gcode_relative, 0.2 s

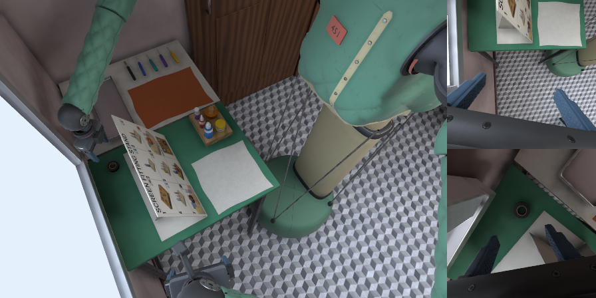R 851 -332 961, 0 1 -100, -64 -76 0, 74. L 713 245 1181, -10 -39 -91, -97 26 0, 110. Base. Camera 701 336 1880, -24 -42 -87, -87 49 0

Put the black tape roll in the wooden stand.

T1 G91 G1 X0.4 Y0.1 Z-26.0
T2 G91 G1 X0.3 Y-0.2 Z-0.2
